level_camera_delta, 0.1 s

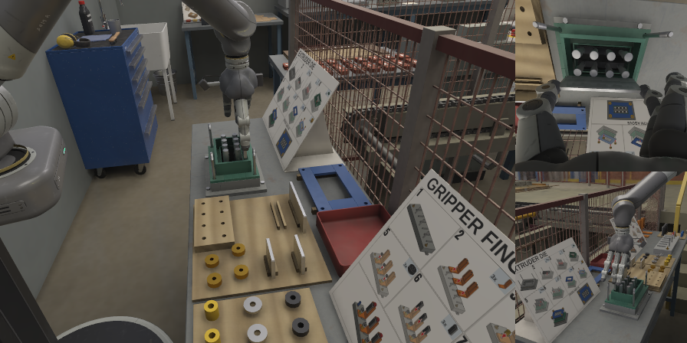R -62 421 917, 0 100 1, -15 -1 99, 140, tips 0 -84 177, 30 113 166, 0 80 179, -30 126 155. Base. Camera 1427, -2 53 85, 100 4 0

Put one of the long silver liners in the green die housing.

R502502500501499500485t500523505i500500501m500463504r500500500 B500500500
